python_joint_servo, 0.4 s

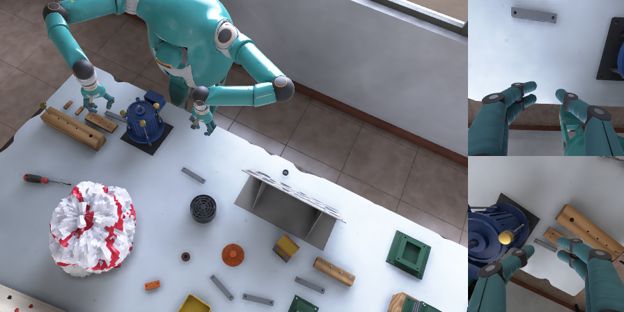R joints 104 54 -78 96 -79 88 -63, 483 -120 238, 0 0 -100, 61 -80 0, 35, tips 0 -27 145, 12 26 147, -12 26 146. L joints 76 88 -68 138 -91 78 -21, 320 264 152, 1 -1 -100, 0 -100 1, 29, tips 0 24 145, 12 -23 146, -12 -23 146. Torso joints 469. Base. Camera 1022 740 1529, -42 -19 -89, -48 88 4
right.servo_j([1.817, 0.936, -1.362, 1.671, -1.377, 1.544, -1.100])
right.gripper.move(0.035)
right.move_thumb(0.000, -0.027, 0.145)
right.move_index(0.012, 0.026, 0.147)
right.move_middle(-0.012, 0.026, 0.146)
left.servo_j([1.332, 1.536, -1.192, 2.404, -1.587, 1.362, -0.374])
left.gripper.move(0.029)
left.move_thumb(0.000, 0.024, 0.145)
left.move_index(0.012, -0.023, 0.146)
left.move_middle(-0.012, -0.023, 0.146)
torso.move(0.469)
base.move(0.000, 0.000, 0.000)

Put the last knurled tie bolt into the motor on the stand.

right.servo_j([1.738, 1.126, -1.406, 1.634, -1.396, 1.496, -1.103])
right.move_thumb(0.000, -0.026, 0.145)
right.move_index(0.012, 0.025, 0.147)
right.move_middle(-0.012, 0.025, 0.146)
left.servo_j([1.334, 1.537, -1.191, 2.406, -1.586, 1.363, -0.373])
left.gripper.move(0.030)
